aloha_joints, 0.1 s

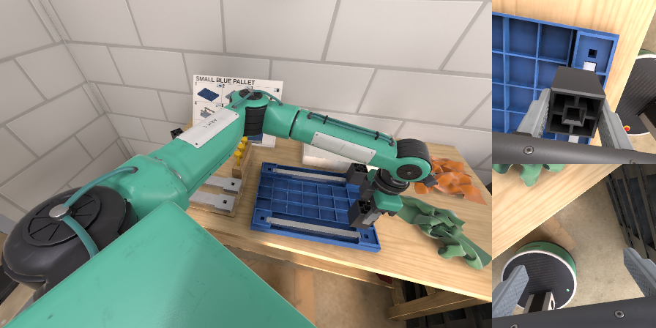R joints 91 64 -82 105 -87 99 -138, 549 -372 1044, 0 0 -100, 0 -100 0, 110. L joints 85 14 -92 91 86 -87 15, 557 -33 926, -1 0 -100, -89 -46 1, 49. Torso joints 631. Base. Head 39 46. Camera 111 49 1425, 54 44 -72, 63 -78 0
[1.485, 0.237, -1.611, 1.592, 1.493, -1.514, 0.269, 0.45, 1.585, 1.113, -1.430, 1.839, -1.524, 1.720, -2.411, 1.00, 0.631, 0.000, 0.000, 0.000, 0.681, 0.800]

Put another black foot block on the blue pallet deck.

[1.473, 0.148, -1.627, 1.518, 1.482, -1.492, 0.285, 0.36, 1.588, 1.112, -1.429, 1.839, -1.522, 1.722, -2.410, 1.00, 0.630, 0.000, 0.000, 0.000, 0.680, 0.800]
